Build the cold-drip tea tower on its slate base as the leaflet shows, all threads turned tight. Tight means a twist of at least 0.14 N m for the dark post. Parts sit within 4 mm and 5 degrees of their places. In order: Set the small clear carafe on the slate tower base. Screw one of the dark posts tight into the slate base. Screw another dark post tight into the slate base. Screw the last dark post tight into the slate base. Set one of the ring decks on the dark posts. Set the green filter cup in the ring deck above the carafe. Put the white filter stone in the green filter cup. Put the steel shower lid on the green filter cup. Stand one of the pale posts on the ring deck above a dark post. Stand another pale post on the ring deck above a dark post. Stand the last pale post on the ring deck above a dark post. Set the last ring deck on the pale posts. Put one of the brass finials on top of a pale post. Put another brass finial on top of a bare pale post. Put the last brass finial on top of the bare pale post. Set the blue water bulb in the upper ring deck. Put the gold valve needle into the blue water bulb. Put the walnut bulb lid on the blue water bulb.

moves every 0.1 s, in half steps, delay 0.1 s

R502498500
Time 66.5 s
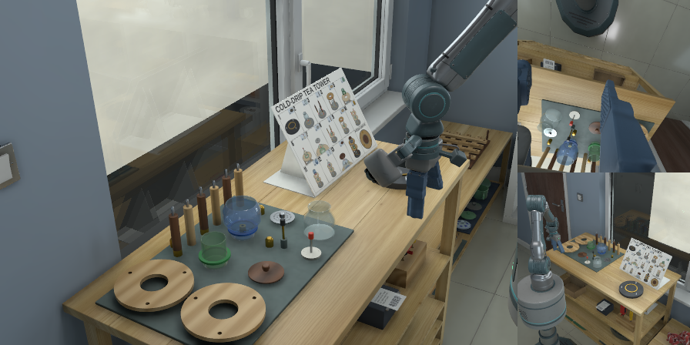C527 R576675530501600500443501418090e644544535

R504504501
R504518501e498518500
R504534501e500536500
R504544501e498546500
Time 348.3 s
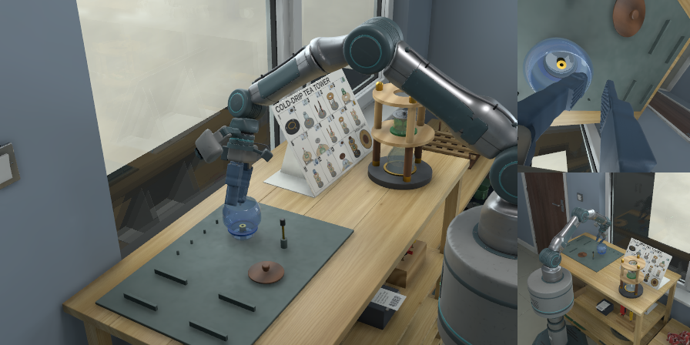C527 R476705598481591462458458419026e560598582

R499542504
R499548504
R502536502
R504522501
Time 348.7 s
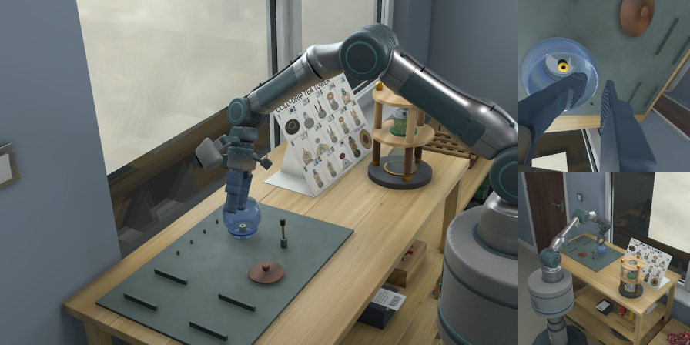C527 R475714599481591462458458419026e558603584

R504508501
hold
hold
R502496500500500502474
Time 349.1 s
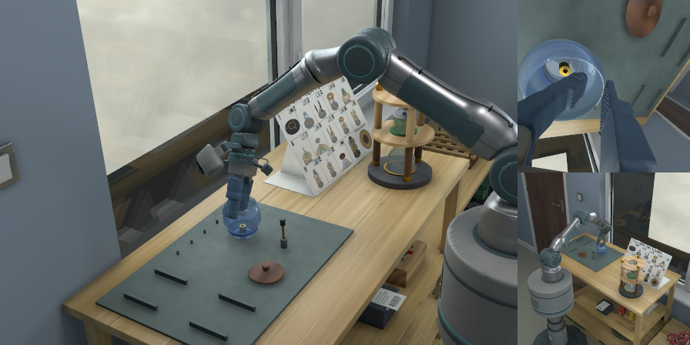C527 R475716599481591462458458419026e557604584

hold
R504498501500500500500
R502498498
hold
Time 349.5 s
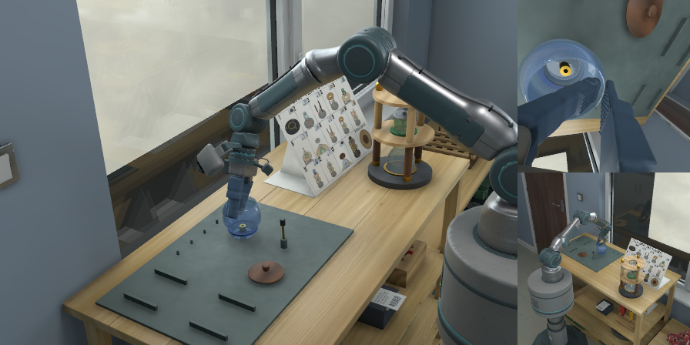C527 R475716599481591462458458420004e557604584

hold
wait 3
R504472501
R508442503
R522410514
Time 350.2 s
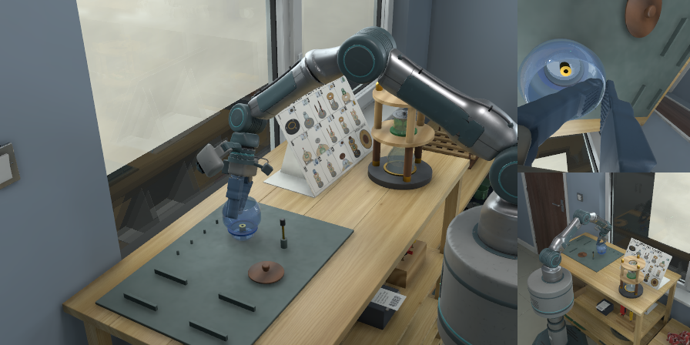C527 R475713599481590462458457420004e559601584

R542396525
R568404544
R588424557
R597436563
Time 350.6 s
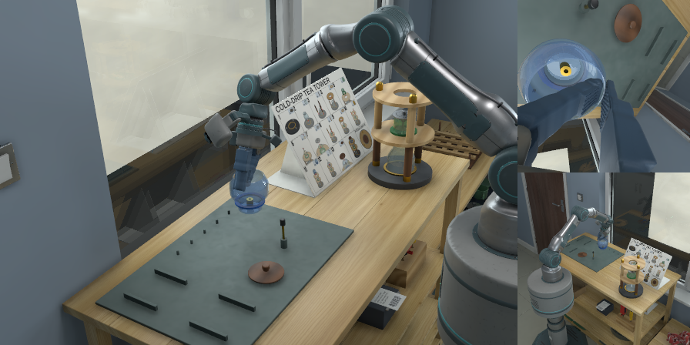C527 R486694606480590462459457420004e571588584

R598438565
R600440566
R600440566
R600440566
